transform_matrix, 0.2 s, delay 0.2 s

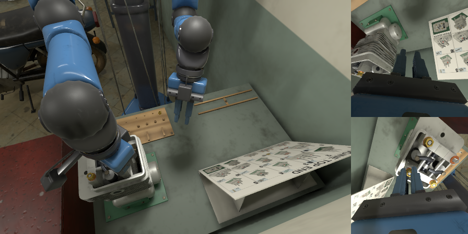R 653 -32 303, -1 0 -100, -65 -76 1, 12. L 527 137 276, 39 -16 -91, 39 92 0, 20. Base. Camera 803 72 714, -54 9 -84, 15 99 1
right matrix: 0.761 -0.648 -0.005 0.653 -0.648 -0.761 -0.004 -0.032 -0.001 0.007 -1.000 0.303; gripper: 0.012
left matrix: -0.835 0.388 0.389 0.527 0.352 0.922 -0.164 0.137 -0.422 0.000 -0.906 0.276; gripper: 0.020
base: 0.000 0.000 0.000

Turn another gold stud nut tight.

right matrix: 0.021 -1.000 -0.007 0.653 -1.000 -0.021 0.001 -0.032 -0.002 0.007 -1.000 0.303; gripper: 0.007
left matrix: -0.836 0.388 0.389 0.528 0.352 0.922 -0.164 0.137 -0.422 0.000 -0.906 0.276
